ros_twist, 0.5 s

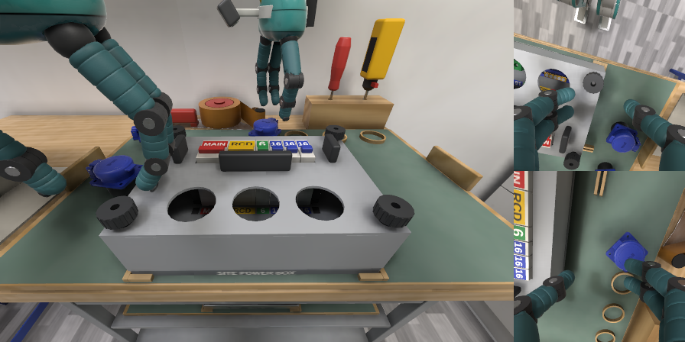R 522 -34 113, -1 0 -100, 97 26 -1, 56, tips 0 -37 145, 12 36 147, -12 36 147. L 317 125 124, 0 0 -100, -22 97 0, 56, tips 0 37 145, 12 -35 147, -12 -37 147. Base. Head 0 37. Camera 194 0 217, 80 0 -60, 0 -100 0

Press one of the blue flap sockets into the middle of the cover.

right_twist: {linear: {x: 0.073, y: 0.025, z: -0.063}, angular: {x: -0.01, y: 0.00, z: 0.50}}
right_gripper: {position: 0.056}
right_thumb: {thumb_x: 0.000, thumb_y: 0.000, thumb_z: 0.000}
right_index: {index_x: 0.000, index_y: 0.000, index_z: 0.000}
right_middle: {middle_x: 0.000, middle_y: 0.000, middle_z: 0.000}
left_twist: {linear: {x: 0.110, y: 0.084, z: -0.002}, angular: {x: 0.00, y: -0.01, z: 1.49}}
left_gripper: {position: 0.056}
left_thumb: {thumb_x: 0.000, thumb_y: 0.000, thumb_z: 0.000}
left_index: {index_x: 0.000, index_y: 0.000, index_z: 0.000}
left_middle: {middle_x: 0.000, middle_y: 0.000, middle_z: 0.000}
cmd_vel: {linear: {x: 0.000, y: 0.000}, angular: {z: 0.000}}
head: {pan: 0.00, tilt: 0.00}
